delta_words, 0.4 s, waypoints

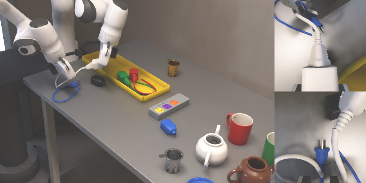R -278 794 1397, 30 93 20, 57 0 -82, 27. L -129 744 1431, -29 96 -3, -5 2 100, 42. Camera 861, 2 53 85, 100 -4 0

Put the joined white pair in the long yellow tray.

R left 1 down 1 near 6 tipaway 0 open 1 L right 13 up 1 away 48 tipaway 1 cw 18 tipright 1 close 11
